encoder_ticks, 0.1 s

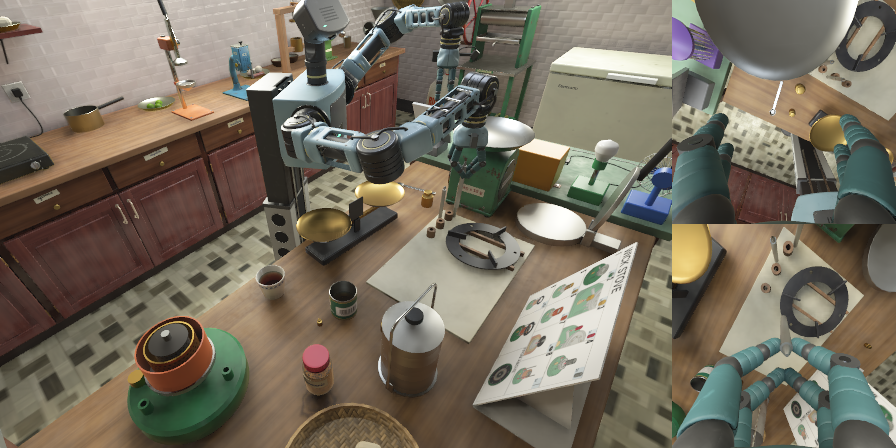R joints 96 37 -78 88 94 -105 46, 509 -162 313, 1 0 -100, 99 11 1, 6, tips 19 -9 131, 19 13 131, -19 5 130, -19 -5 130. L joints 140 41 -114 97 -53 98 -40, 435 184 418, 0 0 -100, 0 -100 0, 112, tips 19 66 131, 19 -66 131, -19 -66 131, -19 66 131. Torso joints 751. Base. Camera 405 -1081 815, -23 76 -61, 97 25 -5
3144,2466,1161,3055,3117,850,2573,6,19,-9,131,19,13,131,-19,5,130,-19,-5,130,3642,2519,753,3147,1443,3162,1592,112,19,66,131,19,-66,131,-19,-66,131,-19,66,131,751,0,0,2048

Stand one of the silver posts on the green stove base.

3197,2462,1133,3000,3140,839,2563,0,19,7,123,19,-12,118,-19,-14,118,-19,15,118,3642,2519,754,3146,1444,3163,1591,112,19,66,131,19,-66,131,-19,-66,131,-19,66,131,751,0,0,2048
